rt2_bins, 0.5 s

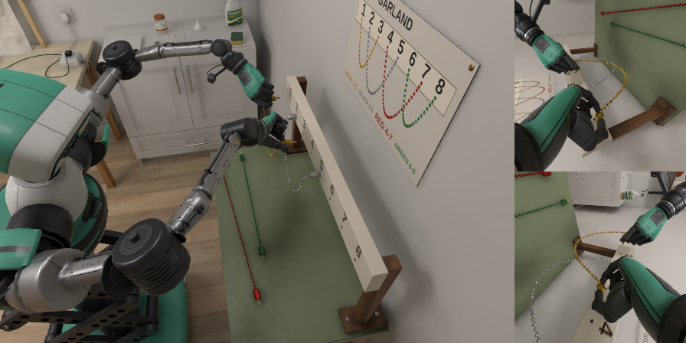R 658 93 247, 78 -6 -62, -2 99 -12, 4, tips 18 33 107, 18 59 108, 6 45 63, -10 43 56, -22 41 51. L 658 308 245, 77 6 -63, 2 99 12, 4, tips 17 -33 107, 19 -59 108, 6 -45 63, -10 -43 56, -22 -42 51. Base. Camera 473 -562 869, 10 67 -73, 99 -17 -2

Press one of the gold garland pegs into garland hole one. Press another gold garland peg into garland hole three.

0 135 131 128 129 128 132 255 126 121 132 126 134 133 128 128 128 128 128 128 128 129 127 136 129 128 128 128 124 255 127 135 132 127 122 133 128 128 127 128 128 128 128 128 128 128 128 128
